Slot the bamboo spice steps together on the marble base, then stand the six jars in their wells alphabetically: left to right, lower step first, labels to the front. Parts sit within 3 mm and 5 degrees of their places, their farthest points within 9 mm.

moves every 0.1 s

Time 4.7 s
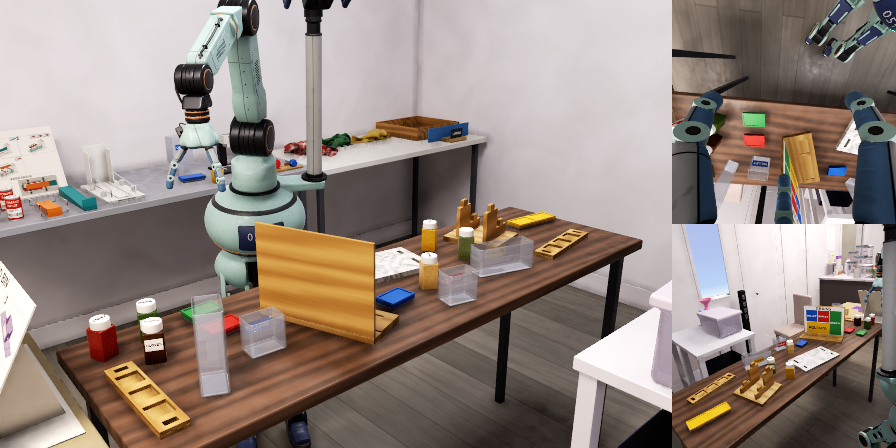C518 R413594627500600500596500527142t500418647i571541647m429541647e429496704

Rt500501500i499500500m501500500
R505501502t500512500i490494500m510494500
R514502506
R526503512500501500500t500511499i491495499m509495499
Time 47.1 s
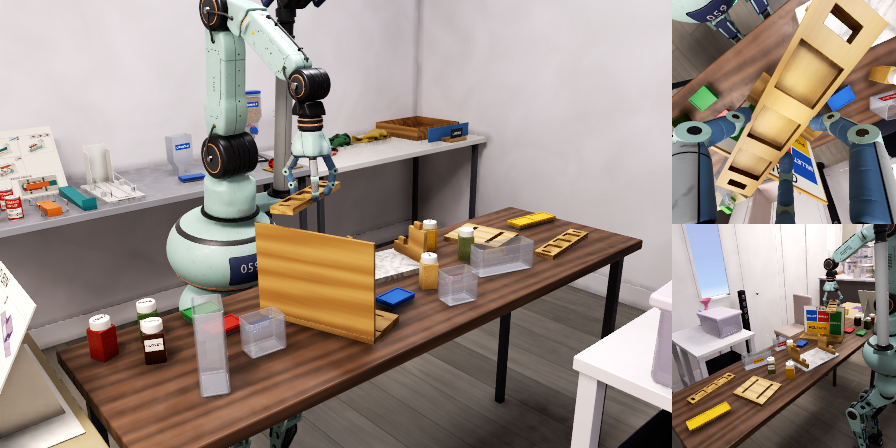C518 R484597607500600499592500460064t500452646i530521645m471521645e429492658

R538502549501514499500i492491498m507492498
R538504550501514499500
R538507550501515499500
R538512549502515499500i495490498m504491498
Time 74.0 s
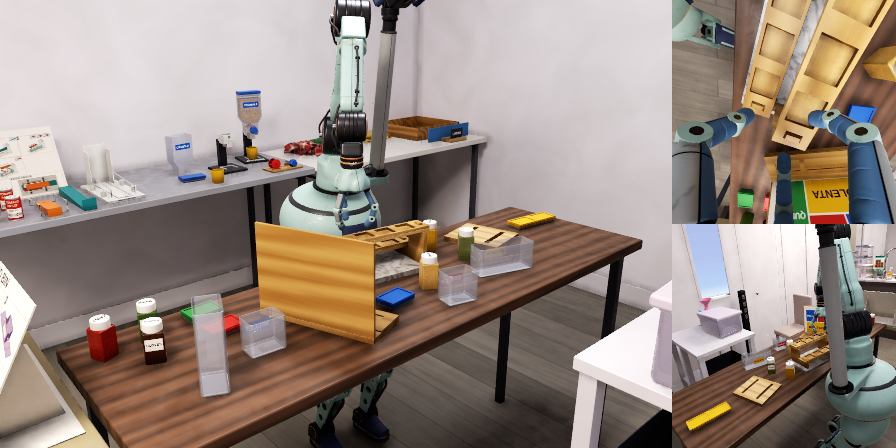C518 R507626639499600504537504407065t500456647i533520647m466519647e508498694

Rt500501499i496497499m504498499 B499497500
Rt500504499i491495498m509495498 B498492500
Rt500502500i498499500m501499500 B497487500
Rt500508500i495497499m505497499 B496483500
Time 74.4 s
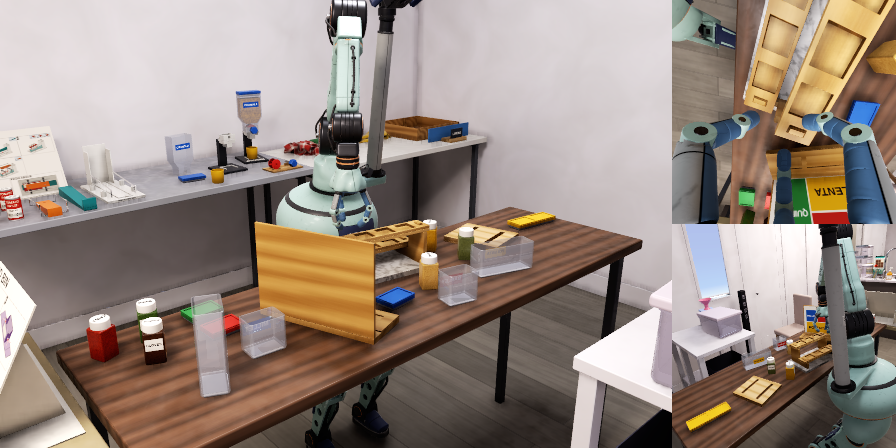C518 R503626637499600504537504407053t500461646i528516646m472516646e506498693

Rt500502501i504502501m496502501 B495480500
Rt500501500 B494476500
B494472500
B493470499
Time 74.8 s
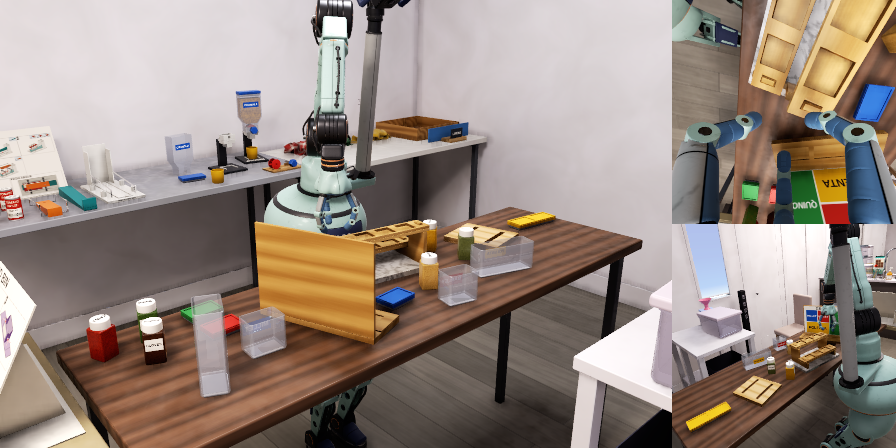C518 R493626632499600504537504407056t500463646i531518647m469518646e496498688

B492468499
B492466500
B492464500
B491462500
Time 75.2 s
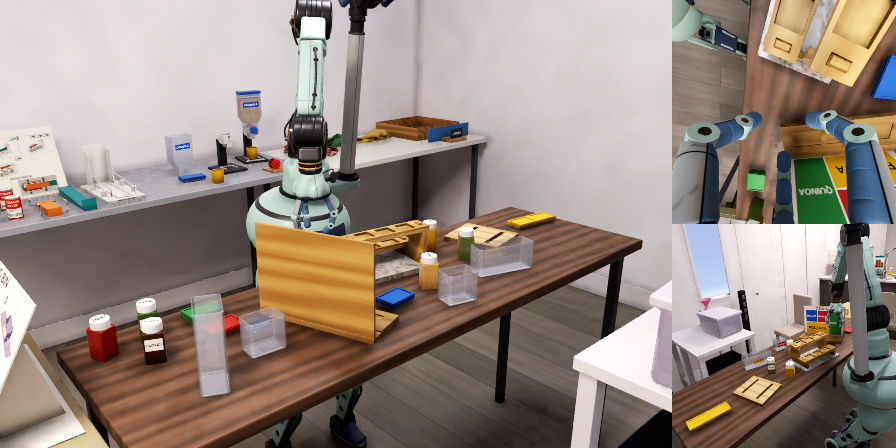C518 R479626625499600504537504407057t500463646i531518647m468518647e483498681

B491462500
B491462500
B491463499
B492464499
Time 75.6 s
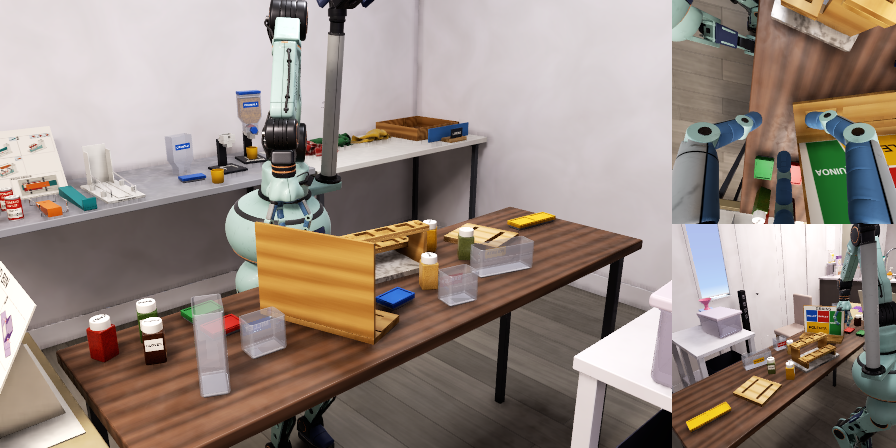C518 R463626618499600504537504407057t500463646i531518647m468518647e467498674

B492466500
B493468500
B493471500
B494474500
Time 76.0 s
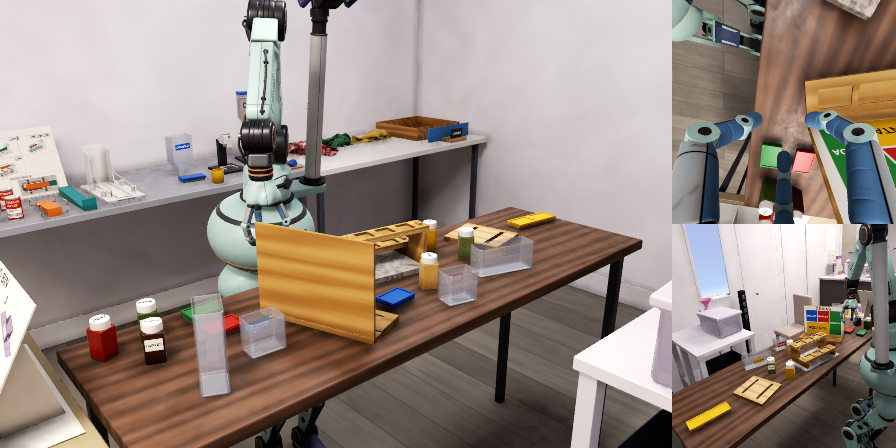C518 R450626611499600504537504407057t500463646i531518647m468518647e454498667

B494476500
B495480500
B496484500
B498489500
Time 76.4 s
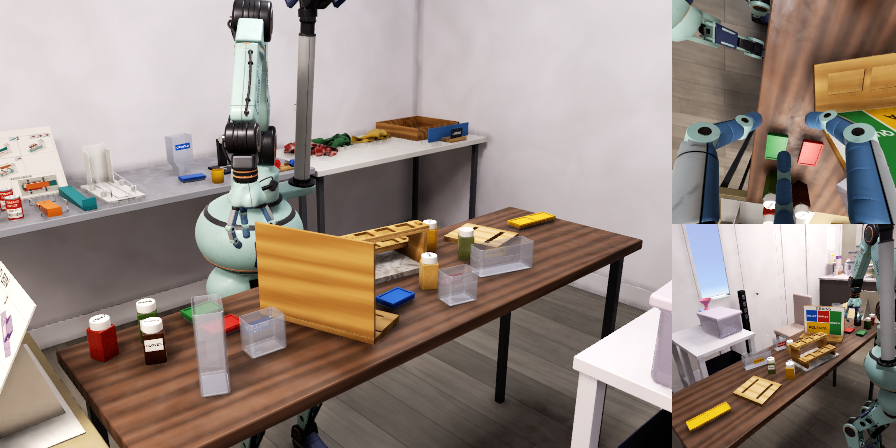C518 R443626608499600504537504407057t500463646i531518647m468518647e445498663

B499493500
hold
hold
hold
